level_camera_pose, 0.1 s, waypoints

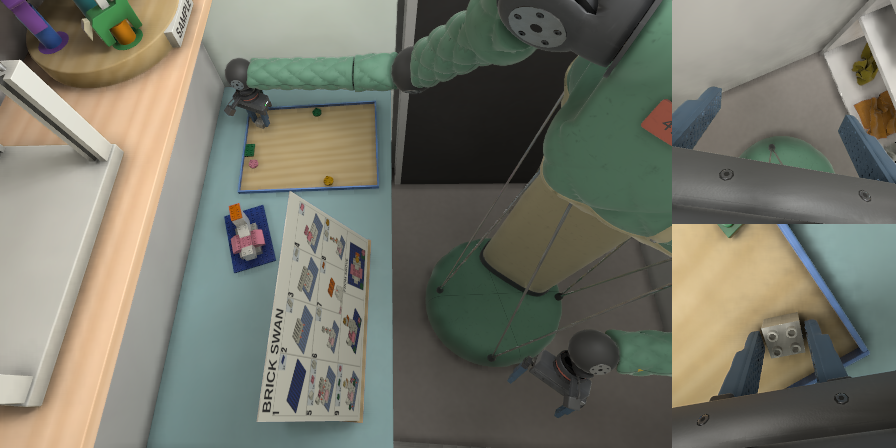R -368 1023 856, 0 100 0, -90 0 43, 39. L 372 1060 -1, -32 86 -39, -78 0 63, 110. Base. Camera 1049, -10 91 41, 99 11 0
R408756464500600500410500543039 L593765250468586461422500563110 B500500500

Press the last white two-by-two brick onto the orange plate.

R408756464500600500409500542001 L593765250468586461422499563110
